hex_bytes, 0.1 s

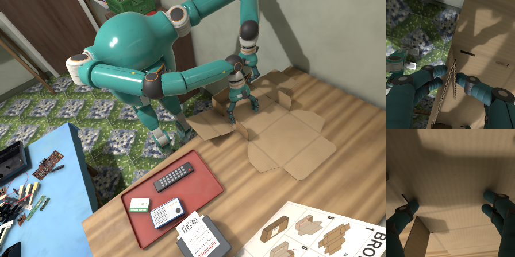R 120 681 534, 18 95 -26, 88 -4 47, 100, tips 0 -59 145, 12 59 147, -12 57 146. L 158 642 709, 3 100 -5, 75 -5 -66, 14, tips 0 15 140, 12 -12 143, -12 -20 143. Base. Camera 1523, -13 81 57, 99 16 0

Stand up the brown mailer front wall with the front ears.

8008008008008008003598008008008008008008008008007F17F28007F880787EFFF800800800800800800800800800800800800
